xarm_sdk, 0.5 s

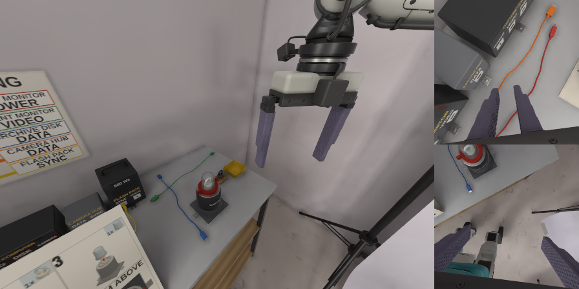R 386 -211 1211, 0 0 -100, 0 -100 0, 128. L 279 678 912, 35 -8 -93, -24 -97 -1, 27. Base. Camera 159 -14 1394, 85 -13 -51, -16 -99 0
right.set_servo_cartesian([386.3, -211.0, 1210.8, 180.0, -0.1, 0.0])
right.set_gripper_position(850)
left.set_servo_cartesian([278.5, 677.9, 912.1, -179.5, -21.0, -14.0])
left.set_gripper_position(177)
base.move(0.0, 0.0, 0.0)

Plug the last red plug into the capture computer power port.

right.set_servo_cartesian([386.6, -211.1, 1209.8, 180.0, 0.0, 0.0])
left.set_servo_cartesian([378.4, 592.5, 914.6, -179.9, -16.6, -47.0])
